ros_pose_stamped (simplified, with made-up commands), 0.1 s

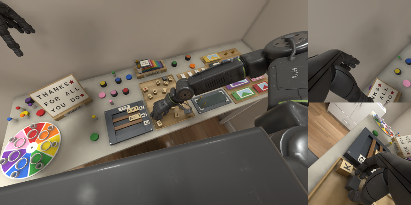R 331 -92 31, 0 0 -100, -8 100 0, 32, tips 12 18 104, 20 62 106, 5 62 106, -9 34 55, -19 34 49. L 482 260 393, 0 0 -100, -100 0 0, 81, tips 13 10 103, 18 -89 104, 3 -90 105, -11 -90 102, -24 -88 86. Base. Head -13 61. Camera 117 -14 590, 47 -10 -88, -22 -98 0
right_pose: {position: {x: 0.3312, y: -0.0923, z: 0.0306}, orientation: {x: 0.042, y: -0.999, z: -0.002, w: 0.002}}
right_gripper: {position: 0.0317}
right_thumb: {thumb_x: 0.0121, thumb_y: 0.0175, thumb_z: 0.1041}
right_index: {index_x: 0.0198, index_y: 0.0618, index_z: 0.1056}
right_middle: {middle_x: 0.0050, middle_y: 0.0618, middle_z: 0.1055}
right_ring: {ring_x: -0.0085, ring_y: 0.0342, ring_z: 0.0551}
right_little: {little_x: -0.0186, little_y: 0.0337, little_z: 0.0489}
left_pose: {position: {x: 0.4816, y: 0.2597, z: 0.3931}, orientation: {x: 0.707, y: -0.707, z: 0.000, w: 0.001}}
left_gripper: {position: 0.0806}
left_thumb: {thumb_x: 0.0126, thumb_y: 0.0103, thumb_z: 0.1033}
left_index: {index_x: 0.0177, index_y: -0.0891, index_z: 0.1042}
left_middle: {middle_x: 0.0033, middle_y: -0.0896, middle_z: 0.1052}
left_ring: {ring_x: -0.0106, ring_y: -0.0901, ring_z: 0.1021}
left_little: {little_x: -0.0237, little_y: -0.0879, little_z: 0.0857}
base: {forward: 0.0000, left: 0.0000, turn_left: 0.000}
head: {pan: -0.218, tilt: 1.070}

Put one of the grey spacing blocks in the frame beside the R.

right_pose: {position: {x: 0.3310, y: -0.0923, z: 0.0284}, orientation: {x: 0.042, y: -0.999, z: -0.002, w: 0.002}}
right_thumb: {thumb_x: 0.0122, thumb_y: 0.0173, thumb_z: 0.1041}
right_index: {index_x: 0.0197, index_y: 0.0617, index_z: 0.1056}
right_middle: {middle_x: 0.0050, middle_y: 0.0622, middle_z: 0.1055}
right_ring: {ring_x: -0.0086, ring_y: 0.0344, ring_z: 0.0551}
right_little: {little_x: -0.0185, little_y: 0.0337, little_z: 0.0490}
left_pose: {position: {x: 0.4817, y: 0.2596, z: 0.3932}, orientation: {x: 0.707, y: -0.707, z: 0.000, w: 0.000}}
base: {forward: 0.0000, left: 0.0001, turn_left: 0.000}
